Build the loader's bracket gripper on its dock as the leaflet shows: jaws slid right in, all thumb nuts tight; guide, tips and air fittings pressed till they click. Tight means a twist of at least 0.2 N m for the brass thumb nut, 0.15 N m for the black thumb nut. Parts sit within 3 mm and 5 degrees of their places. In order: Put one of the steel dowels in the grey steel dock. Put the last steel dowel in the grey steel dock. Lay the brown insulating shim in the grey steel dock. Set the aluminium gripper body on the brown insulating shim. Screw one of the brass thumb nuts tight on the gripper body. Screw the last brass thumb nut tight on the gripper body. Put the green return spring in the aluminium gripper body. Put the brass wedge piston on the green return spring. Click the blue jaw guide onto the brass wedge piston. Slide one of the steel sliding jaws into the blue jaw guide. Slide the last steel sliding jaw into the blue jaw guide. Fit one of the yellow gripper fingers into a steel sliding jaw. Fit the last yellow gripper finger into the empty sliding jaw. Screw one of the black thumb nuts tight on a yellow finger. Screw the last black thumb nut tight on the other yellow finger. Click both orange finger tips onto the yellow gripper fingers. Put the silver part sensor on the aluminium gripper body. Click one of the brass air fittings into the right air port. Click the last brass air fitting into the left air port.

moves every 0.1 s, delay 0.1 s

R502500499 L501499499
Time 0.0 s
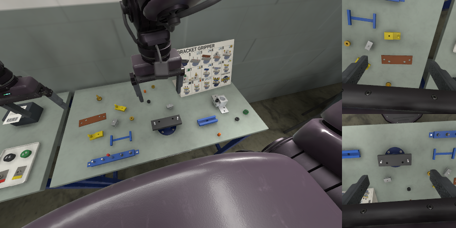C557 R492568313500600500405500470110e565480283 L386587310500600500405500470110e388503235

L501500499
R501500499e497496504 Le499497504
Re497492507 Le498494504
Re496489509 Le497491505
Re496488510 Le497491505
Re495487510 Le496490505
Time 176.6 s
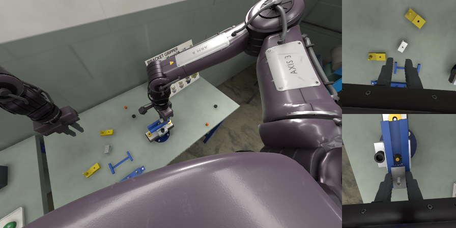C557 R490631327500600501439499580023e556526325 L401613300500600500579500561021e375527233

hold
R501499499500500500510
hold
hold
hold
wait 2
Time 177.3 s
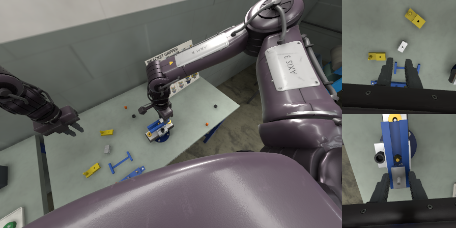C557 R490631327501600501439500580033e555526325 L401613300500600500579500561021e375527233

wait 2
R501495499 L503509498500503500500
R501489499 L506520497500507500517
R502485499 L508531496500510500500
R503482500500502500500 L509539495501512500500e501507511
R510480503499510500500 L510545494501514500500e501514514
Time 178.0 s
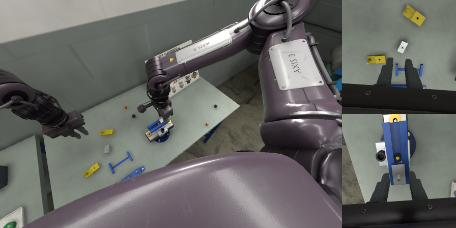C557 R490626327501600501440499580033e557523324 L403624299500600500586500551023e375530236

R518480505499520500500 L511545495501515500500e499526514
R524485507500527501500 L511545495500514500500e498534512
R528492508500531500500 L510542495500513500500e500529512
R529494508500533500500 L508533496501510500500e501519509
R529495508500533500500 L505524497501506501500e501515507
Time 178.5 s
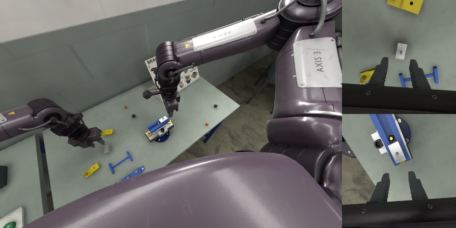C557 R501618331500600500481500598033e572523322 L408649297500600500596500527038e374544241

R528495508500533500500 L503514497501503501500e501512504
R528495508500532500500 L502505499e500507501
R528495508500532500500e521501491
R528495509500533500500e518493489
R528495509500533500500e518496489
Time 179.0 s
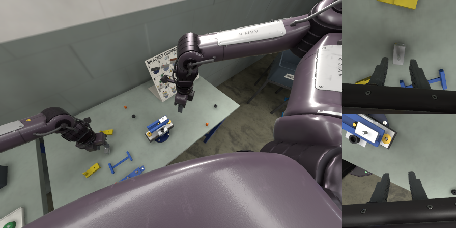C557 R516616336500600500544500590033e585523316 L409654296500600501597500523038e374547242

R528495508500532500500e519503490 L500500499
R528495508499532500500e518506491
R528495509500533500500e518505490
R528495509500533500500
R527495508500532500500
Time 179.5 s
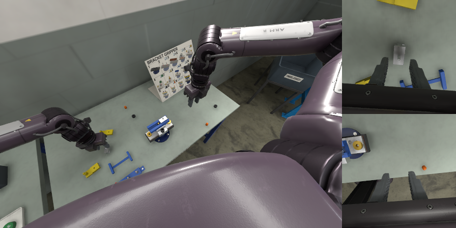C557 R533613342499600500591501541033e597526310 L408655296500600501597500523038e374548242

R525496507500530499500
R523498506500527499500
R517501505500520500500
R511503503500512500500
R505503501500506499500
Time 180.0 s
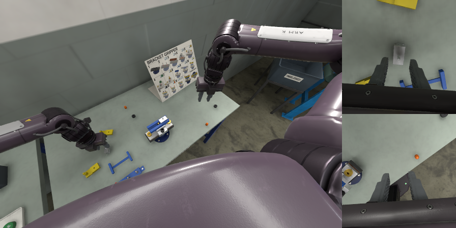C557 R543613346499600499600501498033e604529305 L408655296500600501597500523038e374548242

hold
hold
hold
hold
hold
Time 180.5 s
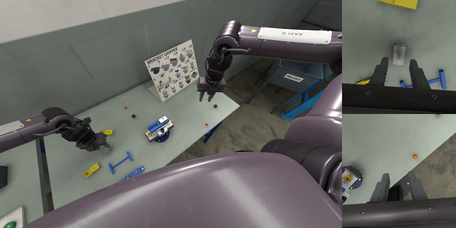C557 R544613346500600499600500496033e604529306 L408655296500600501597500523038e374547242

R500499498
R499499498
hold
R500499499
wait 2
L500508499499500499500
L500517499499501499500
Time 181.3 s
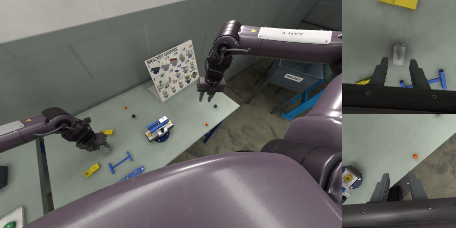C557 R544613346500600499600500496033e604529306 L408655296500600501597500523038e374548242

L500521499
L500519499
L500512499
L500505499
hold
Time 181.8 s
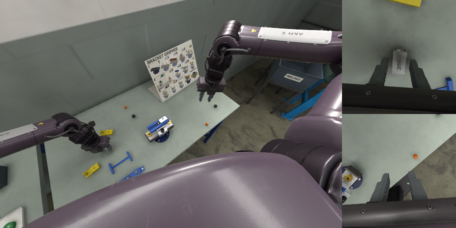C557 R544613345500600499600500496033e604529306 L408664296501600500598500522038e375552245

L501500499
hold
hold
L500499499500500500462
hold
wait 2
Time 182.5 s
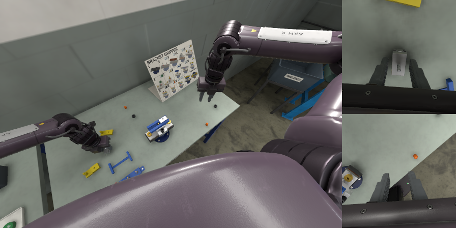C557 R544613346500600499600500496033e604529306 L408664296501600500598500522023e375552245

hold
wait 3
L500498499
L501495499
L503486500500501500500
L507477501500504500500
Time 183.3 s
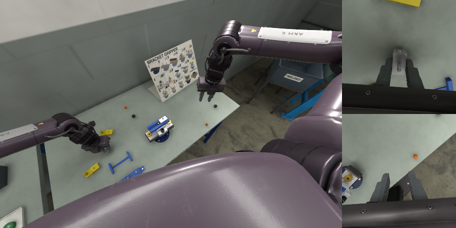C557 R544613345500600499600500496033e604529306 L409662296501600500598499521023e375551244

L517471503500510500500
L528470504500516500500
L536472506500521500500
L541474508500524500500e513486528
Re498498501 L542475508500525500500e517485532
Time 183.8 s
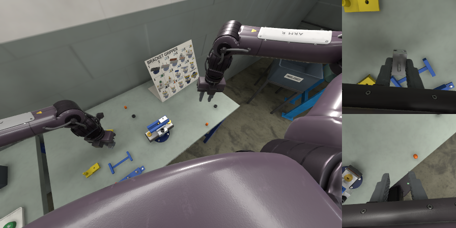C557 R544612346500600499600500496033e604529306 L427645300501600500599499484023e378544252

L542475507500525500500
L542474507500524500500
L541475506500524500500
L542475507500525500500
L541476507500524500500e528479527
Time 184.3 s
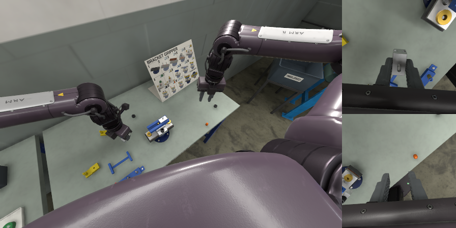C557 R544613345500600499600500496033e603529305 L448633304500600500583500444023e390537268

L539479507500523499500e532474524
L535485506500521499500e529481520
L524499503501514500500
L513511501501507500500
L504511500500503499500
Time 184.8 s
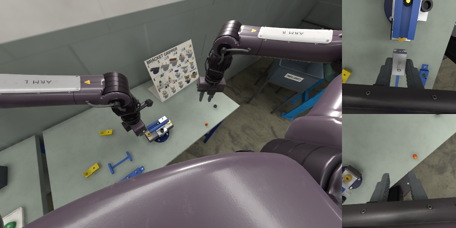C557 R543613345500600499600500496033e603529305 L463630307500600500561500421023e402530279

L500505500
L499501499
L499500498
hold
hold
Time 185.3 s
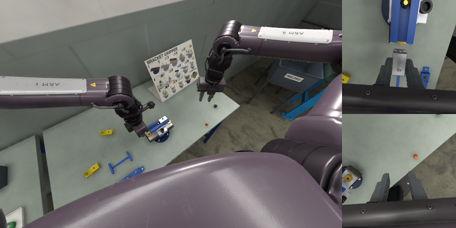C557 R543613345500600499600500496033e603529305 L464631308501600500560499420023e403531279

hold
hold
hold
L498499498
hold
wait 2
